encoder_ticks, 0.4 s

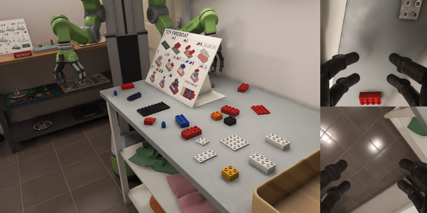R joints 17 -33 77 70 126 140 40, 433 -307 91, 8 -3 -100, 36 93 0, 76, tips 18 -46 146, 18 46 146, -18 46 146, -18 -46 146. L joints 25 -6 42 82 123 141 48, 472 390 69, 12 10 -99, -62 78 0, 43, tips 18 30 147, 18 -29 146, -18 -29 146, -18 29 146. Torso joints 701. Base. Camera 1598 -71 469, -89 14 -44, 18 98 -7
2242,1678,2922,2842,3479,3640,2500,76,18,-46,146,18,46,146,-18,46,146,-18,-46,146,2334,1984,2521,2983,3451,3651,2594,43,18,30,147,18,-29,146,-18,-29,146,-18,29,146,701,0,0,2048

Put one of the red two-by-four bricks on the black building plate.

2243,1676,2923,2843,3479,3640,2499,76,18,-46,146,18,46,146,-18,46,146,-18,-46,146,2321,2199,2390,2848,3449,3610,2900,43,18,30,147,18,-30,146,-18,-30,146,-18,30,146,701,0,0,2048
